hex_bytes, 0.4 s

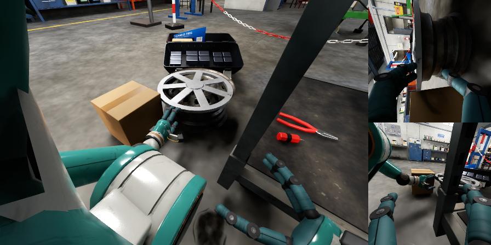R 130 277 95, -59 7 80, 79 -14 60, 126, tips 0 -75 146, 12 74 147, -12 74 147. L -35 388 402, 37 23 90, -10 97 -21, 50, tips 0 34 146, 12 -33 147, -12 -33 147. Head 37 46. Camera 562, 0 72 69, 100 0 0

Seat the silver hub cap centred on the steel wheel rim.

8008008008008008000008008008008008008008008008007F881190871A80A80C9A2800800800800800800800800800800800
